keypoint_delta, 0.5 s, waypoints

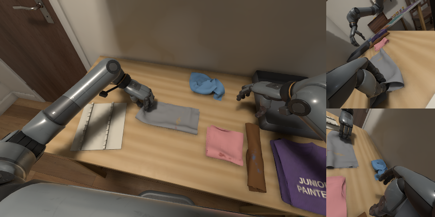R 330 460 337, -1 100 3, -43 -3 90, 72, tips 17 2 124, 28 91 125, 6 91 124, -17 91 121. L -83 548 391, 13 99 -3, -96 13 24, 2, tips 16 -36 124, 24 -53 126, 6 -55 125, -13 -57 123. Base. Head 8 55. Camera 580, 0 82 57, 100 0 0

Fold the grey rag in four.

R500500500500499500500500500t500500500i500500500m500500500r500499500 L505495498437505516545497489t501526500i503469499m500471499r497473499 B500500500
